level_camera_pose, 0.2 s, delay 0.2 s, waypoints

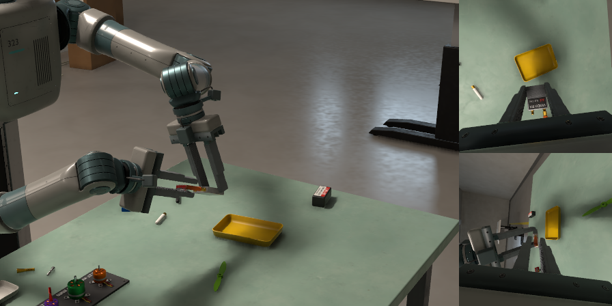R -96 688 1542, 65 41 64, -26 91 -31, 19. L -44 721 1617, 28 95 -11, 76 -29 -59, 45. Camera 857, 0 37 93, 100 1 0
R476672635565541564474591469019 L489680654528595489576471441045

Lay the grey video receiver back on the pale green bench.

R476672635565540564426549545019 L489680654528595489575471440035
